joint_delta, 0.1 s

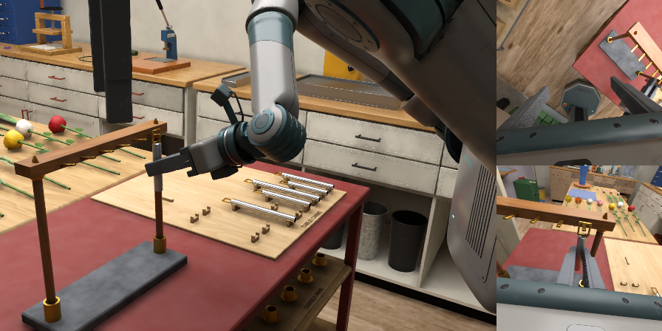R joints 122 9 -122 122 -121 99 -42, 648 -104 216, 81 -40 -42, -44 -90 0, 14. L joints 133 27 -106 72 -56 106 -111, 620 207 418, 0 -1 -100, 42 -91 0, 128. Torso joints 670. Base. Camera 431 755 550, 6 -94 -35, -100 -8 5

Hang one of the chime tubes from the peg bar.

R494504493493487492496486 B500500500
